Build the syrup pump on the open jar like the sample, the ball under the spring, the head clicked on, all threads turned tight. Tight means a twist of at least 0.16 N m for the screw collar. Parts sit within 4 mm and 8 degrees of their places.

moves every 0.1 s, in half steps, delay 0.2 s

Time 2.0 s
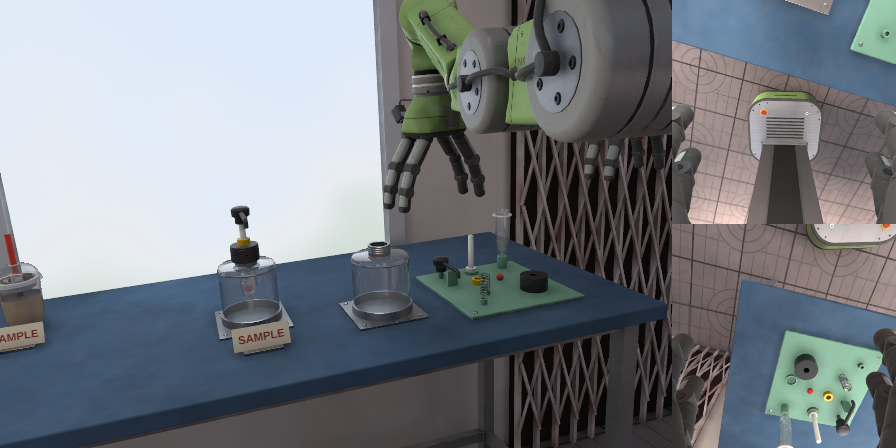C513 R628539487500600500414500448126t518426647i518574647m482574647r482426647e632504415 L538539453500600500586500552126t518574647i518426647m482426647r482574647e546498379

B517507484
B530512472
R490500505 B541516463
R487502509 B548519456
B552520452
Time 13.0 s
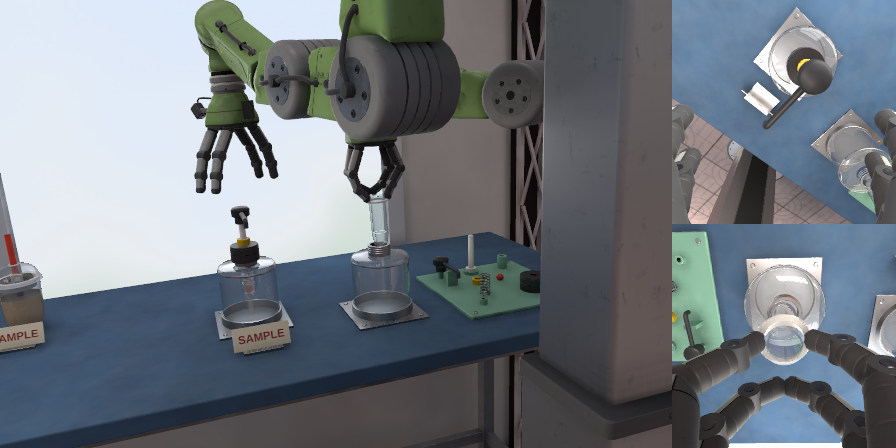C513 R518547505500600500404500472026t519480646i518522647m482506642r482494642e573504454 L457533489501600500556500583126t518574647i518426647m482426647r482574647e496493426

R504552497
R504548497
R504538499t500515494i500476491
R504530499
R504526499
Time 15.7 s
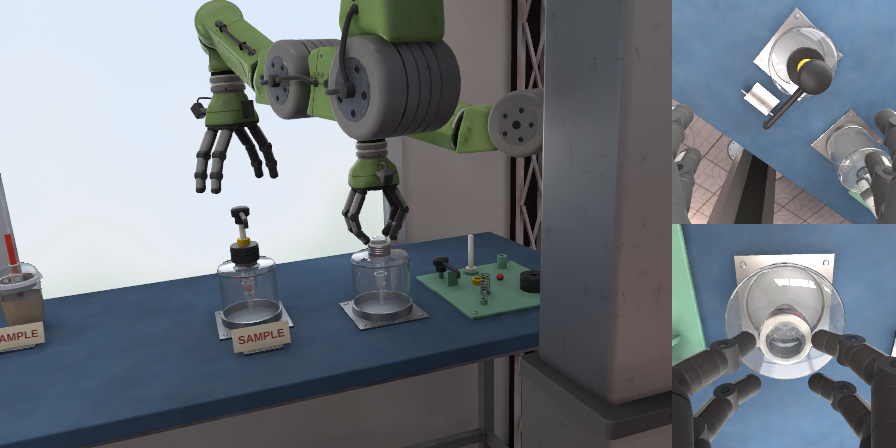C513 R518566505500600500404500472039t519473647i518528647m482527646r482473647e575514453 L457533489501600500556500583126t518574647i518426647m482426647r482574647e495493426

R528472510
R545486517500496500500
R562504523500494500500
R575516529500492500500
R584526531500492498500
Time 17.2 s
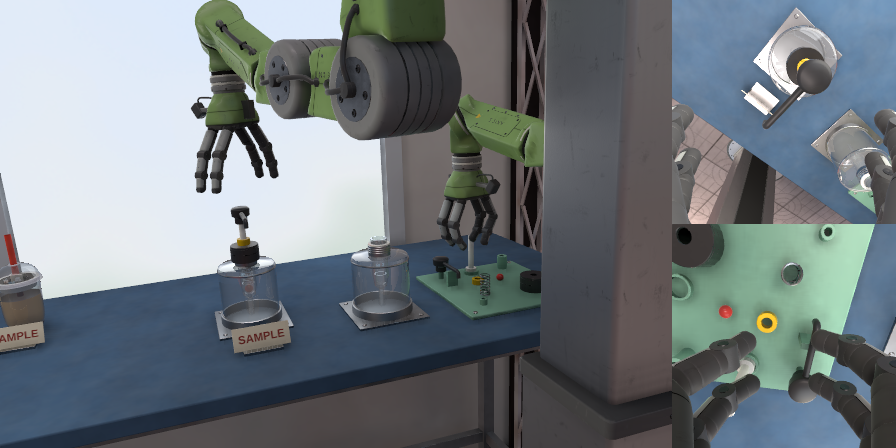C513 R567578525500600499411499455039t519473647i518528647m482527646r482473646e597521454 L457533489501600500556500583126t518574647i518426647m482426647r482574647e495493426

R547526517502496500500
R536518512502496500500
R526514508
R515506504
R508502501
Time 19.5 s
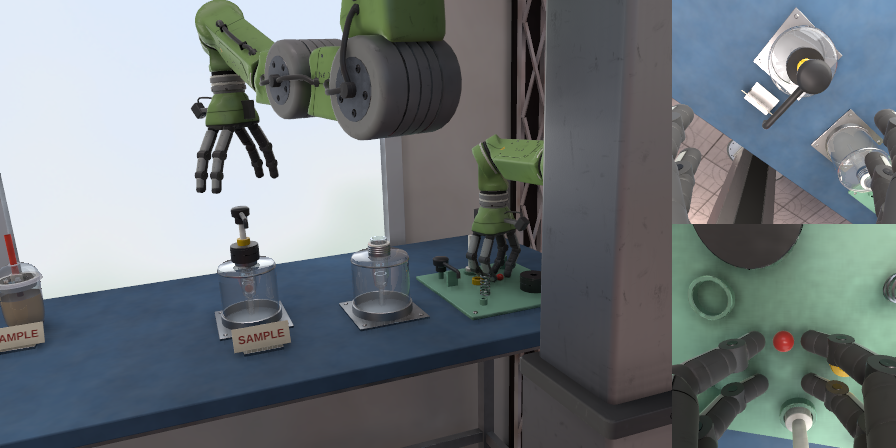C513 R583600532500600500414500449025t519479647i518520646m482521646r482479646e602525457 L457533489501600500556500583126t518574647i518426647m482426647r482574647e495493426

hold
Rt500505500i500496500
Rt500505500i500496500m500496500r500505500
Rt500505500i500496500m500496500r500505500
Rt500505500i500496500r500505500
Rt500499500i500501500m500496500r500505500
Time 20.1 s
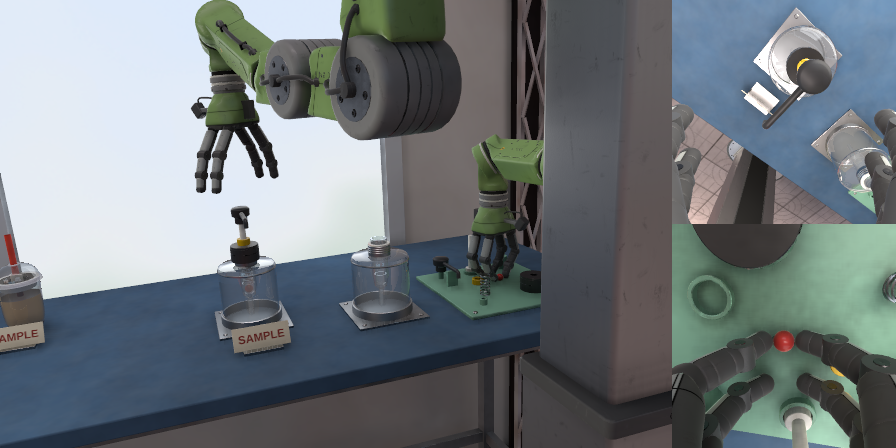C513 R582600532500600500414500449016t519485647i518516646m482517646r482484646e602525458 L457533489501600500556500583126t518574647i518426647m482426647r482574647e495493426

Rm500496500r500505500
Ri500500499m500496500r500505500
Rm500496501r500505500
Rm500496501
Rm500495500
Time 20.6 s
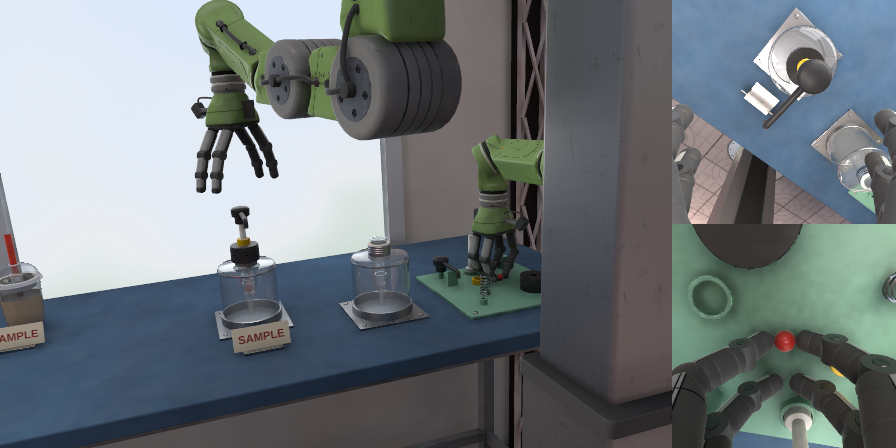C513 R583600532500600500414500449015t519486647i518516647m482512646r482491647e602525458 L457533489501600500556500583126t518574647i518426647m482426647r482574647e495493426

Rt500502499i500498500m500497499r500502499
Rt500506498i500493498m500493496r500508496
Rt500509497i500488496m500488494r500513494
Rt500510496i500487495m500487493r500514493
R502492498m500487494
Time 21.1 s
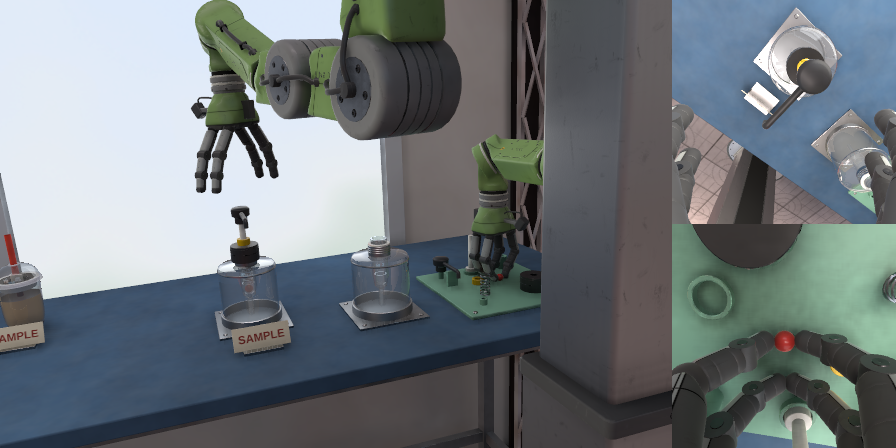C513 R583600532500600500414500449013t519487646i518515646m482508647r482495647e602525458 L457533489501600500556500583126t518574647i518426647m482426647r482574647e495493426

R502480498
R495468497500502500500t500508497i500487495
R485460492e494488499
R470456487500504500500 L502498498
R454456479500506500500
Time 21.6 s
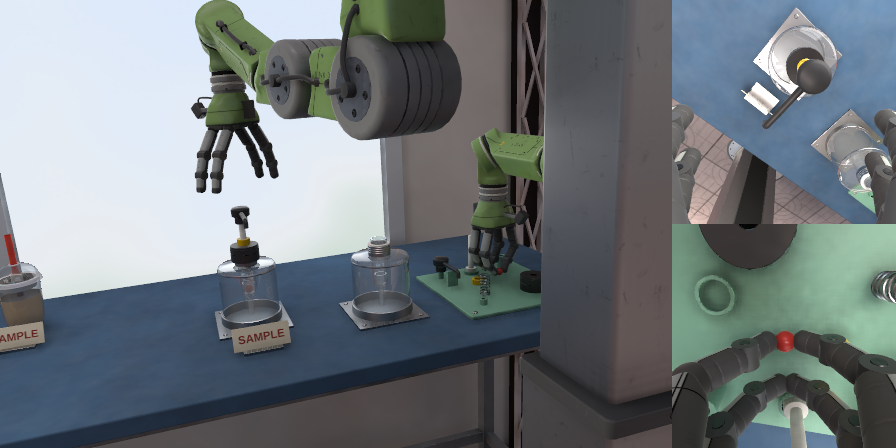C513 R582595531500600500413500450010t519488646i518514646m482507646r482496646e602525457 L457533489501600500556500583126t518574647i518426647m482426647r482574647e495493426

R439452473500508500500
R426450469500508500500
R420448466500508500500
R417448464498508500500
R415448463498508500500
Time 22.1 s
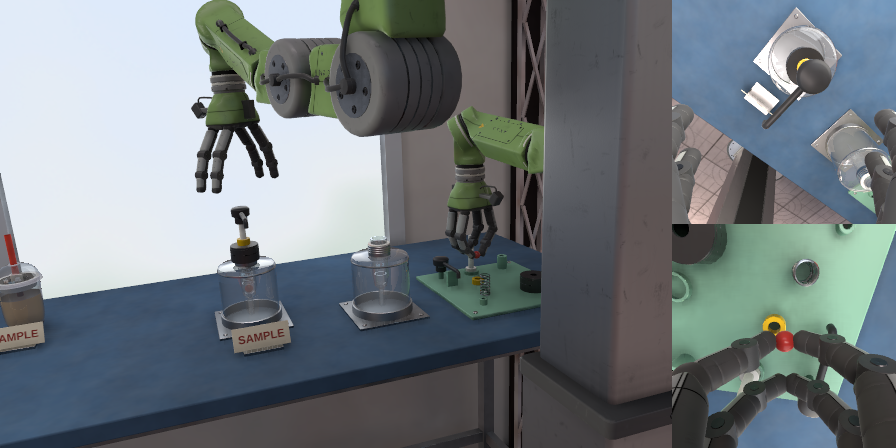C513 R567583525500600501411501455010t519488646i518514646m482507646r482496646e598522454 L457533489501600500556500583126t518574647i518426647m482426647r482574647e496493426

R415450463498510500500
R415452463500510500500
R413452463500508502500
R415452463500508502500
R419456464498508500500
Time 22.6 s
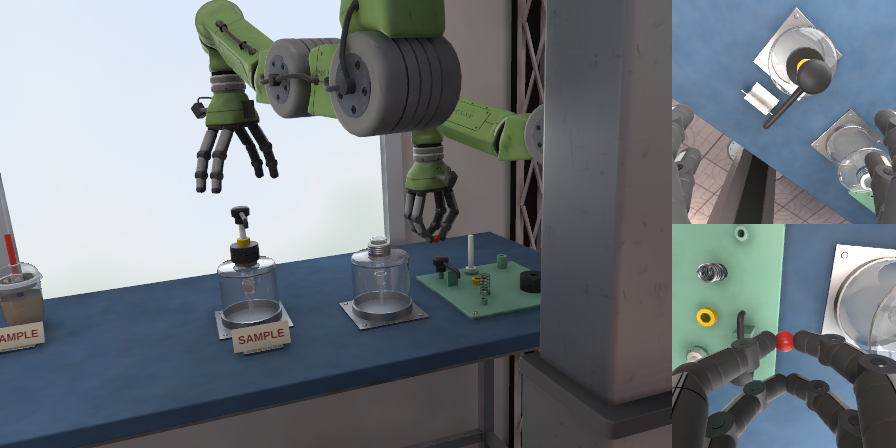C513 R544570516501600501407501463010t519488646i518514646m482507646r482496646e589519453 L457533489501600500556500583126t518574647i518426647m482426647r482574647e496493426

R426460469498508500500
R437464472498508502500
R448470476500506502500
R458476480500504500500
R467480485
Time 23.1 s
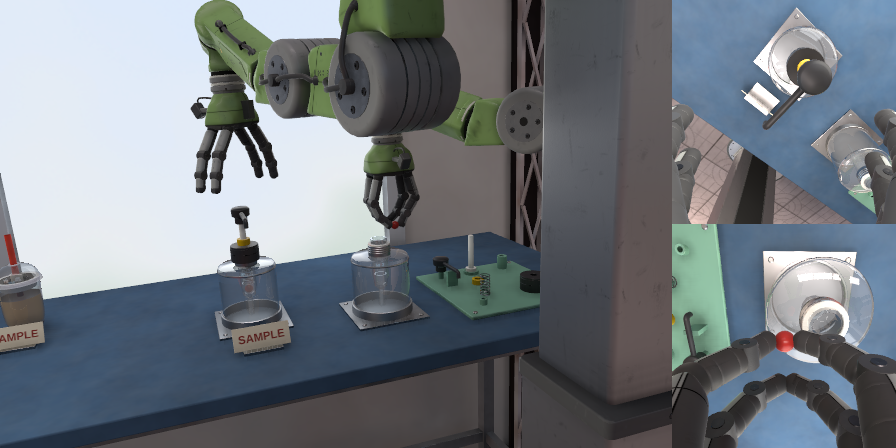C513 R524560508500600500405500470010t519488646i518514646m482507646r482496646e578513454 L457533489501600500556500583126t518574647i518426647m482426647r482574647e496493426

R478484487500502502500
R487490492500502502500
hold
hold
hold
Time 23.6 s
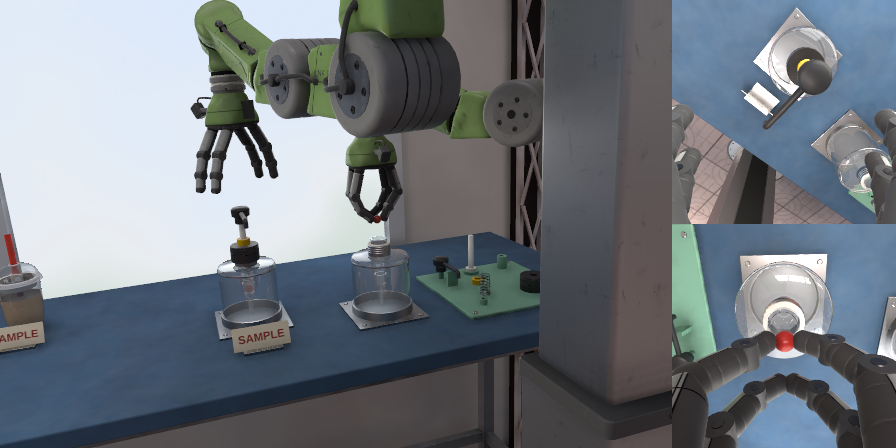C513 R517556505500600500404500472010t519488646i518514646m482507646r482496646e573510454 L457533489501600500556500583126t518574647i518426647m482426647r482574647e496493426

hold
hold
R504500499
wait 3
R506508499
R506518499
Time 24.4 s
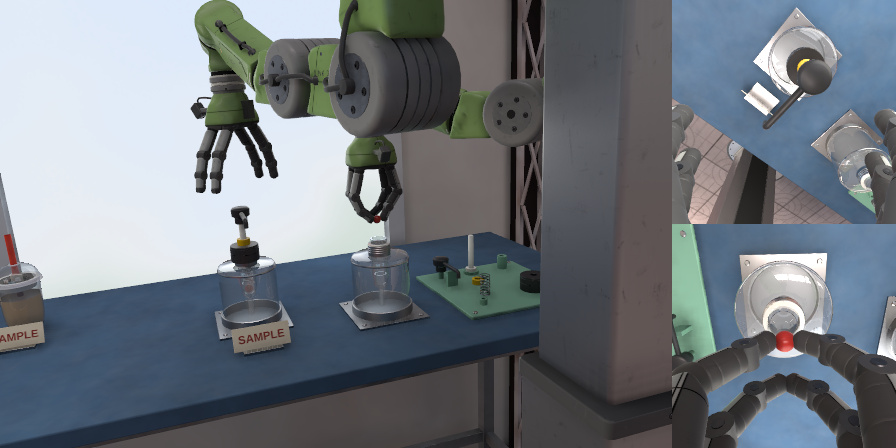C513 R517556505500600500404500472010t519488646i518514646m482507646r482496646e573510454 L457533489501600500556500583126t518574647i518426647m482426647r482574647e496493426

R504526499e502504500 Le498502502
R502526500
R504524497
R504518497
R504510497
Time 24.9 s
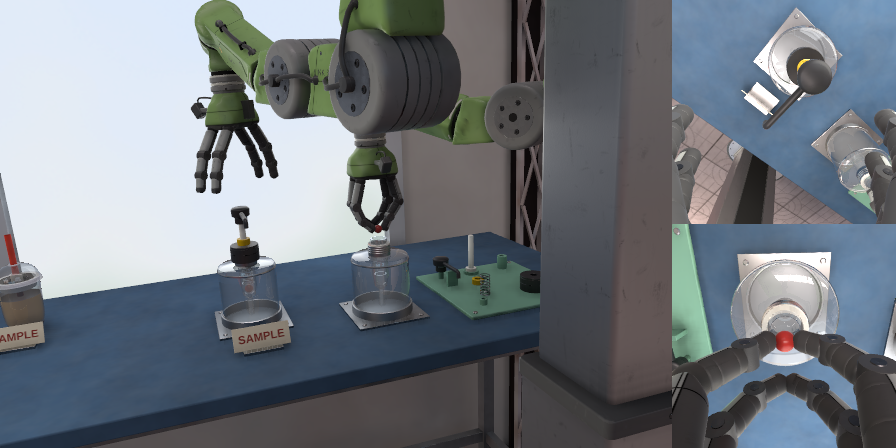C513 R517561506500600500404500472010t519488646i518514646m482507646r482496646e574511454 L457533489501600500556500583126t518574647i518426647m482426647r482574647e496493426

hold
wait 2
Rt500504498i500494497m500493497r500507497
Rt500501500i500499500m500499500r500501500
Rt500499500i500501500m500501500r500499500
Rt500498500i500501500m500501500r500498500
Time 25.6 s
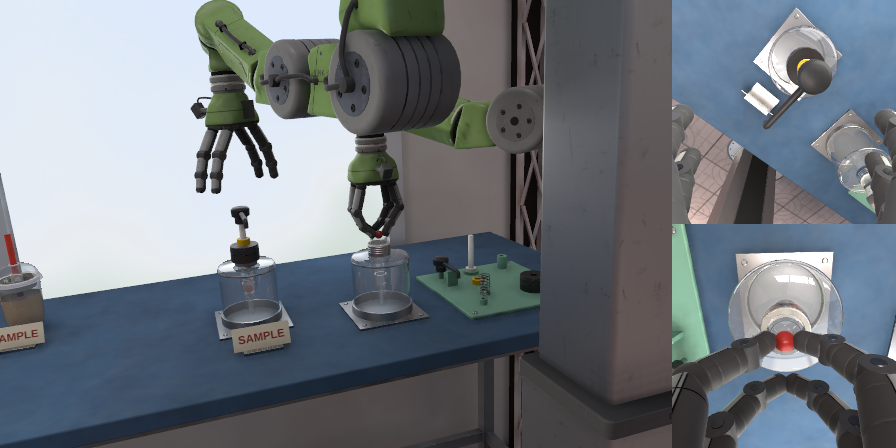C513 R518564505500600500404500472011t519488646i518514646m482507646r482496646e574513453 L457533489501600500556500583126t518574647i518426647m482426647r482574647e496493426

Rt500498500i500502500m500502500
Rt500497500i500503500m500503500r500497500
Rt500492500i500508500m500512500r500487500
Rt500491500i500510500m500514500r500483500
Rt500494500i500506500
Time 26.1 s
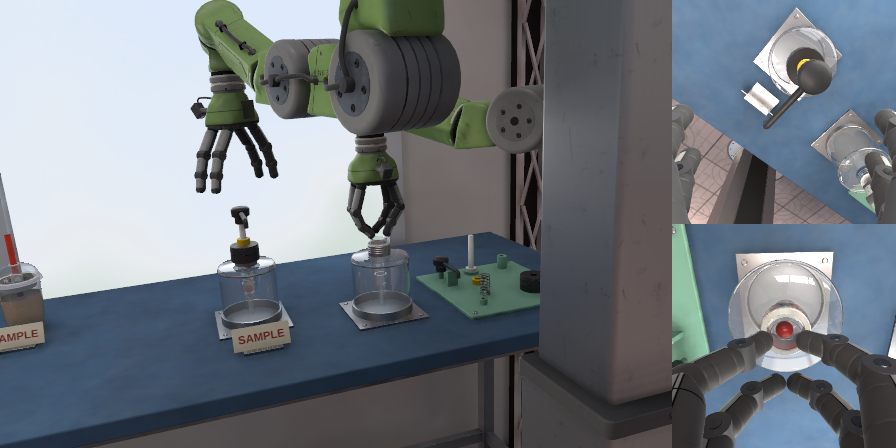C513 R518564505500600500404500472017t519484647i518517646m482510647r482493646e574513453 L457533489501600500556500583126t518574647i518426647m482426647r482574647e496493426

Ri500502500
Ri500499500
hold
hold
hold
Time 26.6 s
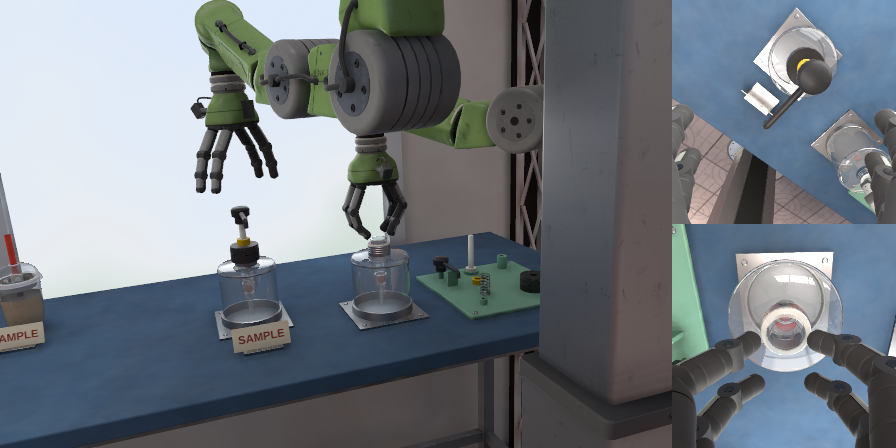C513 R518564505500600500404500472032t519476647i518524646m482524647r482476647e574513453 L457533489501600500556500583126t518574647i518426647m482426647r482574647e496493426

R502490500
R502480500
R512476500500496500500
R531480501500492500500
R551490504500488500500
R566504506500484500500
R576516508500482500500
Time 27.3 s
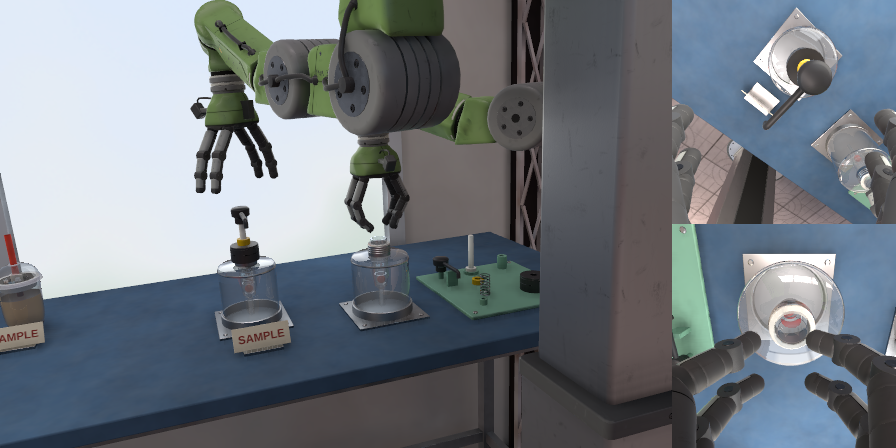C513 R520560506500600500405500469032t519476647i518524646m482524647r482476647e575512453 L457533489501600500556500583126t518574647i518426647m482426647r482574647e496493426

R585526511500480500500
R593534512500478498500
R595538511500476498500
R593542510500476500500
R588544508500478500500
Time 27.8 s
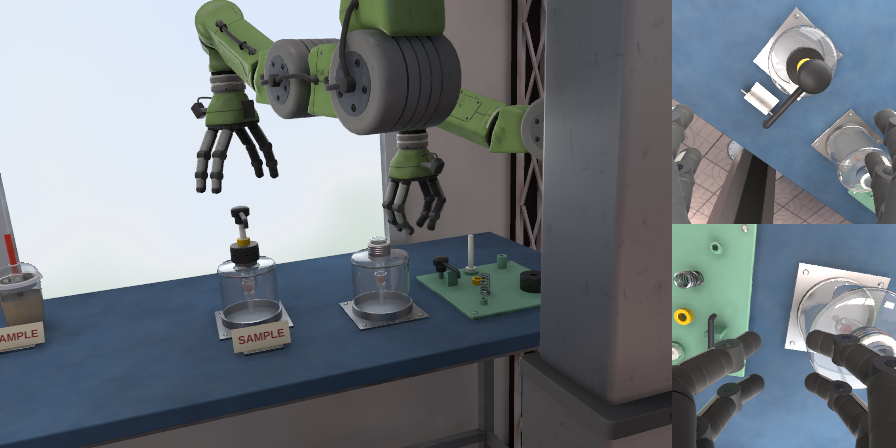C513 R540565509500600500411500454032t519476647i518524646m482524647r482476647e588517449 L457533489501600500556500583126t518574647i518426647m482426647r482574647e495493426

R580542508500480498500
R568538507500482498500
R556536507500484500500
R545530505502486500500
R535524503502490500500
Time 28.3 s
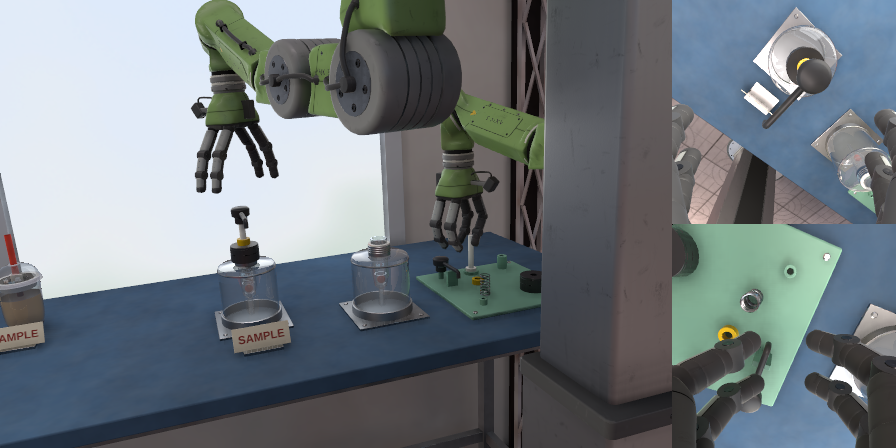C513 R561576511500600499422500437032t519476647i518524646m482524647r482476647e598522444 L457533489501600500556500583126t518574647i518426647m482426647r482574647e495493426

R524518500500494500500
R514510500500496500500
R506504499
hold
hold
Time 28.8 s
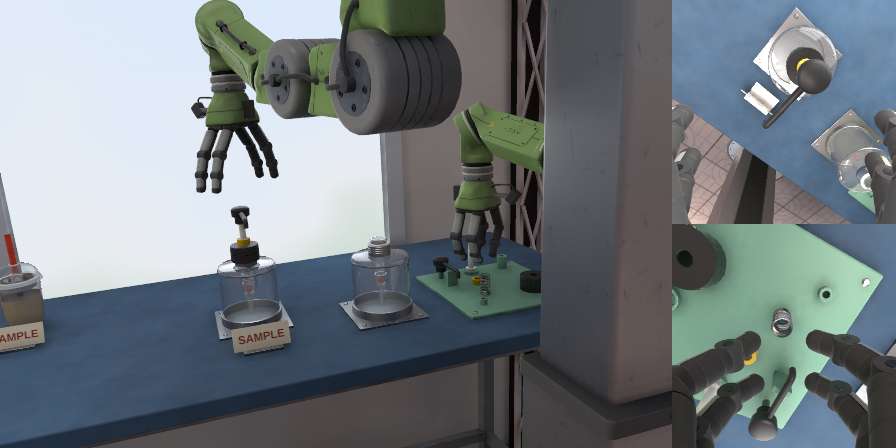C513 R569582512499600500428499431032t519476647i518524646m482524647r482476647e601524442 L457533489501600500556500583126t518574647i518426647m482426647r482574647e495493426

hold
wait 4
R498508500
R496520501
R498526500
R500528500
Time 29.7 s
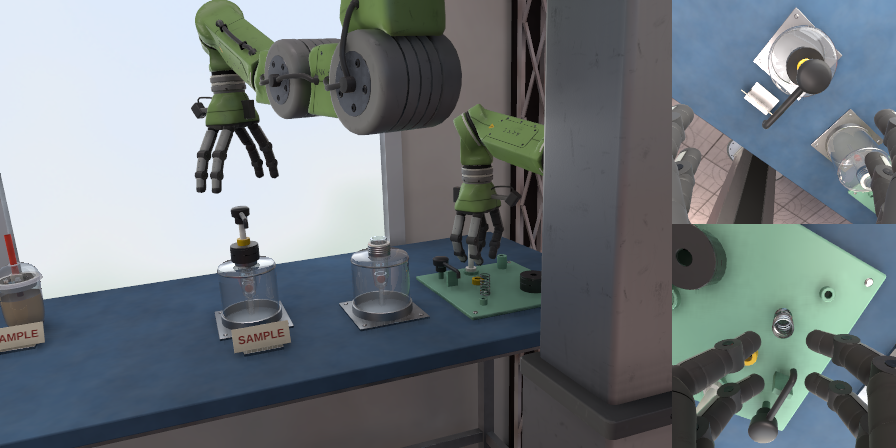C513 R569583513500600500428500431032t519476647i518524646m482524647r482476647e601524442 L457533489501600500556500583126t518574647i518426647m482426647r482574647e495493426

R502528500
R502526498
R502522498
R502516498
R502508500
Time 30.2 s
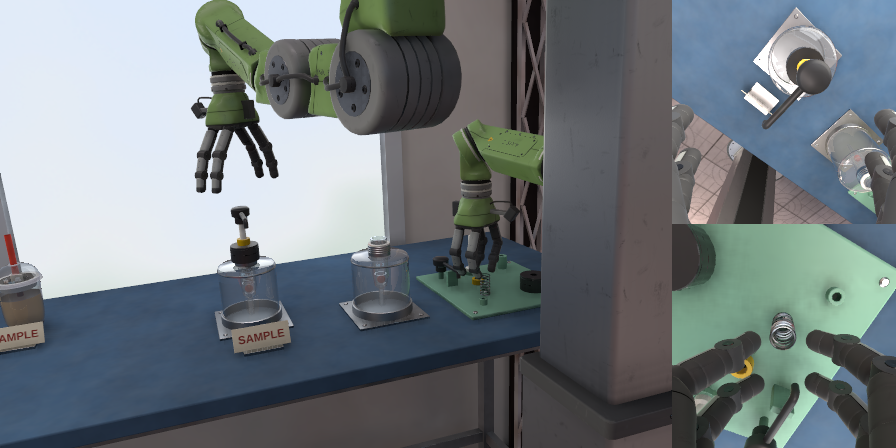C513 R569590513500600500428500431032t519476647i518524646m482524647r482476647e601526443 L457533489501600500556500583126t518574647i518426647m482426647r482574647e495493426

hold
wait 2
Rt500506500i500495500m500494500r500505500
Rt500511500i500489500m500488500r500511500
Rt500512500i500488500m500488500r500512500
Rt500502499i500497499m500497499r500503499
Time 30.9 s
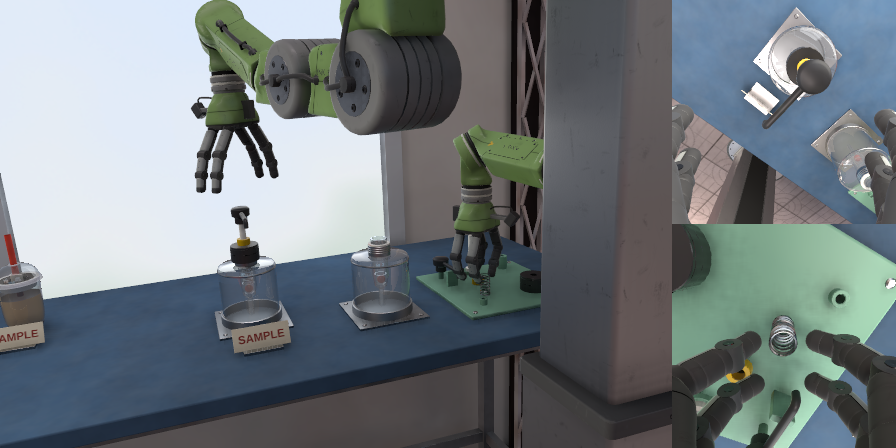C513 R569593513500600500428500431030t519478647i518523646m482523647r482477647e601527443 L457533489501600500556500583126t518574647i518426647m482426647r482574647e495493426

Rt500504497i500493497m500495497r500504497
R500500498t500508496i500488495m500492496r500508496
R500492498i500488495m500491496r500509496
R502482498t500509497i500487495m500493497r500507498
R500468498500502500500t500509497i500487495r500504499
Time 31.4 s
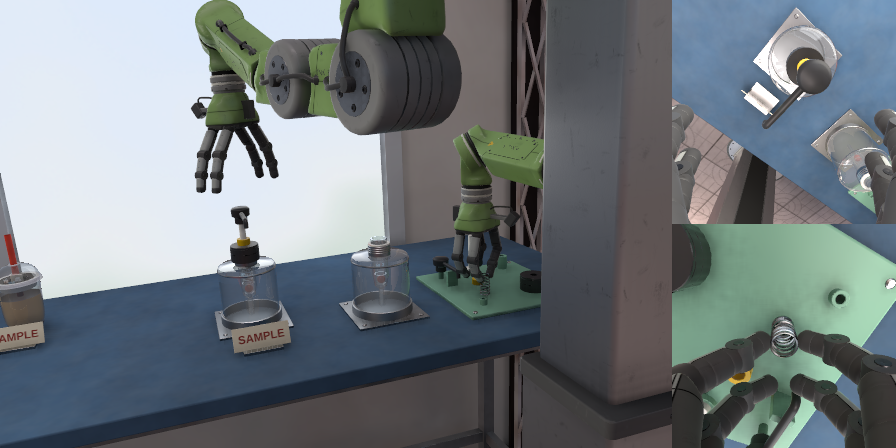C513 R569593513500600500428500431017t519484646i518517646m482510644r482489644e601527443 L457533489501600500556500583126t518574647i518426647m482426647r482574647e495493426

R498456498500506500500t500510497
R489446496500510498500
R477438496500512500500
R463430494500516500500
R448428490500518500500
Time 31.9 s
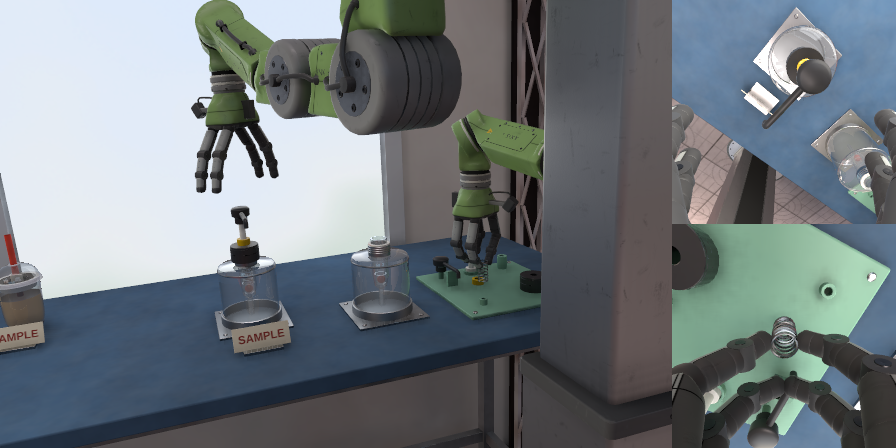C513 R568584513500600500425500434016t519485647i518517646m482506643r482493643e601525443 L457533489501600500556500583126t518574647i518426647m482426647r482574647e495493426

R433430488500520500500t500508496i500488496m500498499r500502499
R423436486498520500500t500509496i500487496m500496499r500503499
R419442485498520500500t500506497i500491497m500500501r500499500
R415446485500520500500t500504499i500494499m500503502r500496502
R413454485500520500500i500494498
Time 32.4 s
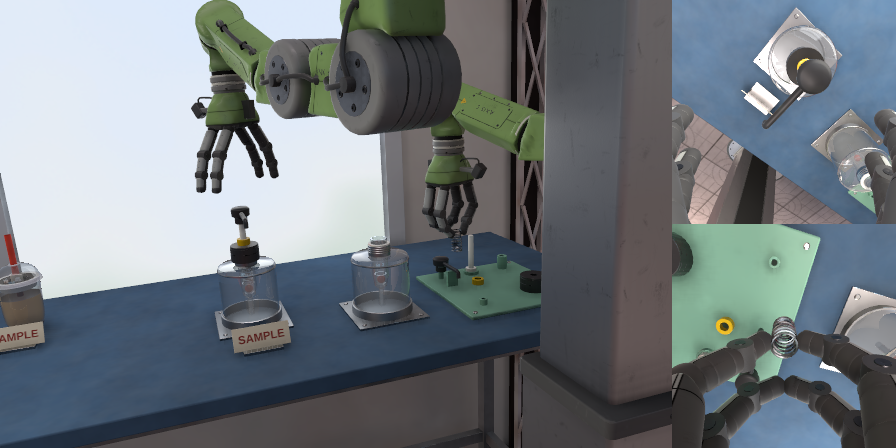C513 R555568511500600501416501445016t519485646i518517646m482506643r482493643e594519447 L457533489501600500556500583126t518574647i518426647m482426647r482574647e495493426

R415462485500520500500
R421470486500518502500
R429478487500516502500
R442486489500512502500t500505498i500493498
R454494489500510502500
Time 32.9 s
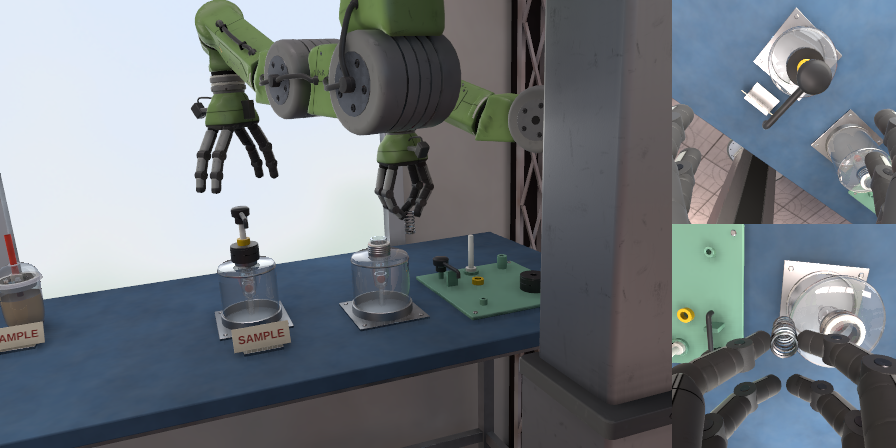C513 R532556507501600500408501461017t519484647i518517646m482509645r482490645e581512452 L457533489501600500556500583126t518574647i518426647m482426647r482574647e496493426

R464498491500508502500
R475500494500506502500
R485500496500504500500
hold
hold
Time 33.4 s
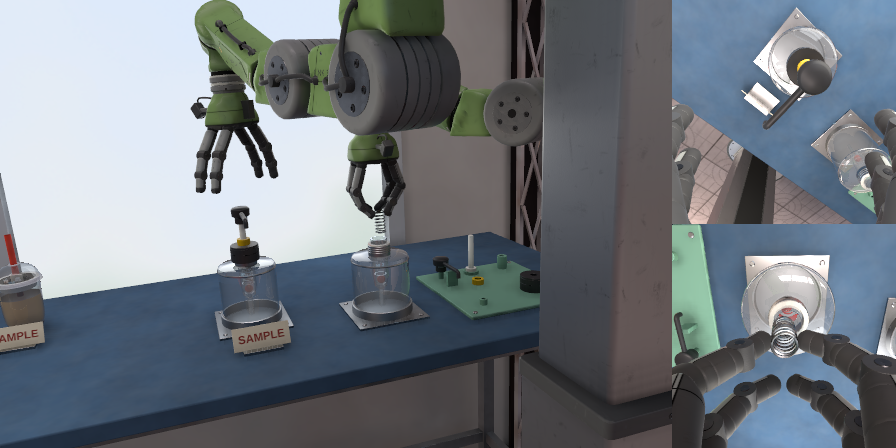C513 R518554505500600500404501471017t519484647i518517647m482509645r482490645e573510454 L457533489501600500556500583126t518574647i518426647m482426647r482574647e496493426

R504498499500500502500
hold
hold
hold
R504500497
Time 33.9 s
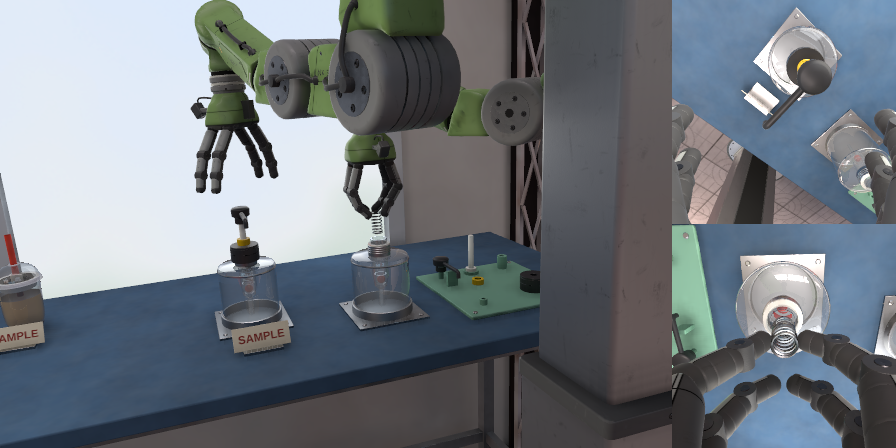C513 R517554505500600500404500472017t519484647i518517647m482509645r482490645e573510454 L457533489501600500556500583126t518574647i518426647m482426647r482574647e496493426

R504504497
R504506499
R504508499
R504510499
R504510497
R504510497
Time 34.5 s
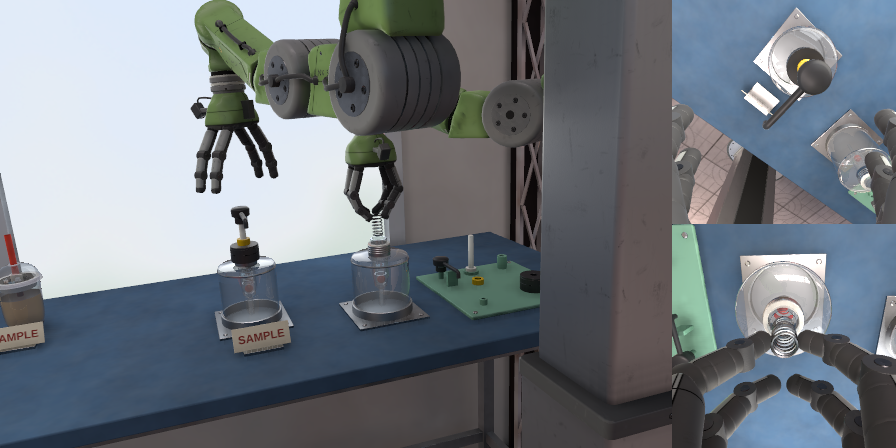C513 R517556505500600500404500472017t519484647i518517647m482509645r482490645e573510454 L457533489501600500556500583126t518574647i518426647m482426647r482574647e496493426

R504508497
R502510500
R502510500
R504510497
R504508497
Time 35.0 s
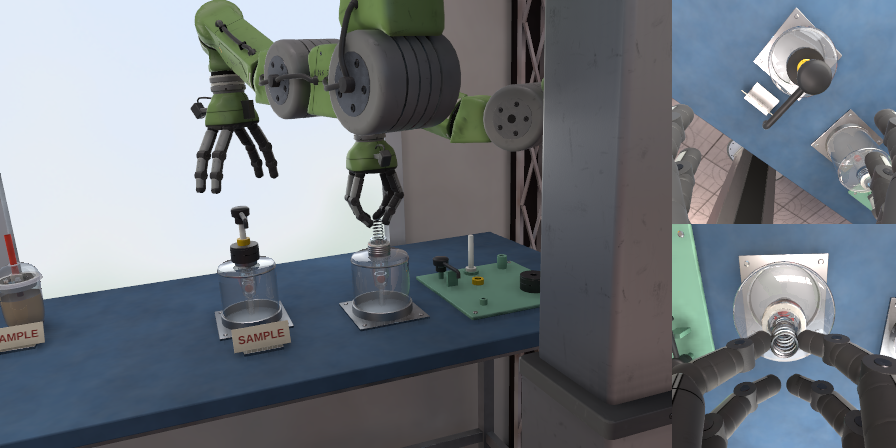C513 R517559505500600500404500472017t519484647i518517647m482509645r482490645e573512454 L457533489501600500556500583126t518574647i518426647m482426647r482574647e496493426

R504510497
R502510500
R502510500
R502508498
R504508497
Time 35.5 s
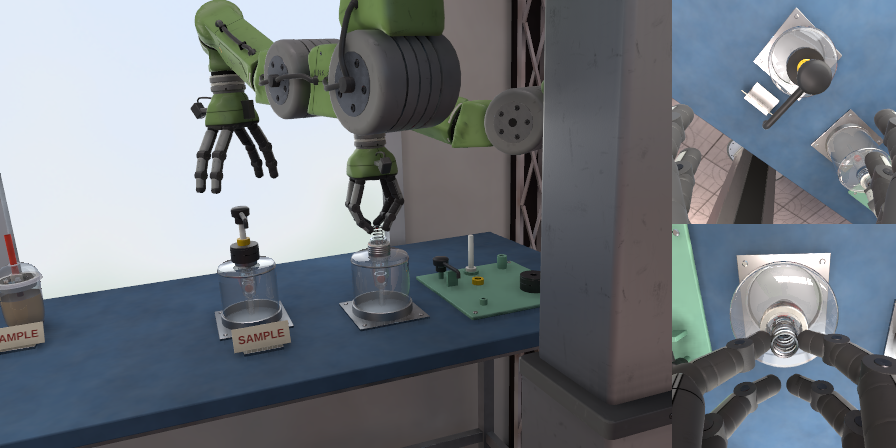C513 R517562505500600500404500472017t519484647i518517647m482509645r482490645e574513454 L457533489501600500556500583126t518574647i518426647m482426647r482574647e496493426

R504506497
hold
hold
hold
Rt500502499i500496499
